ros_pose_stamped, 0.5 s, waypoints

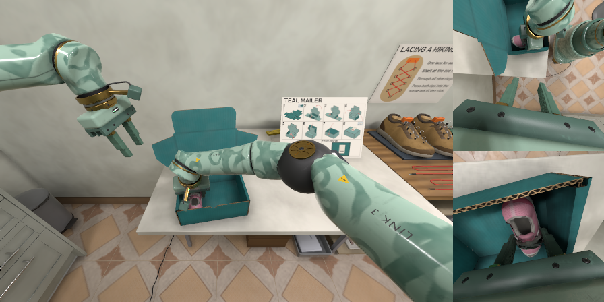R 526 116 895, 26 5 -96, -17 99 0, 50. L 505 255 1134, 3 -18 -98, -98 17 -7, 40. Base. Head 0 38. Camera 150 0 1395, 79 0 -62, 0 -100 0
right_pose: {position: {x: 0.5257, y: 0.1164, z: 0.8949}, orientation: {x: -0.083, y: 0.987, z: 0.013, w: 0.134}}
right_gripper: {position: 0.0495}
left_pose: {position: {x: 0.5047, y: 0.2549, z: 1.1336}, orientation: {x: 0.638, y: -0.764, z: 0.082, w: 0.047}}
left_gripper: {position: 0.0401}
base: {forward: 0.0000, left: 0.0000, turn_left: 0.000}
head: {pan: -0.002, tilt: 0.662}

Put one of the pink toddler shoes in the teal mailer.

right_pose: {position: {x: 0.5256, y: 0.1165, z: 0.8821}, orientation: {x: -0.083, y: 0.987, z: 0.013, w: 0.134}}
right_gripper: {position: 0.0645}
left_pose: {position: {x: 0.5047, y: 0.2551, z: 1.1334}, orientation: {x: 0.638, y: -0.764, z: 0.082, w: 0.047}}
base: {forward: 0.0001, left: 0.0000, turn_left: 0.000}
head: {pan: 0.000, tilt: 0.664}
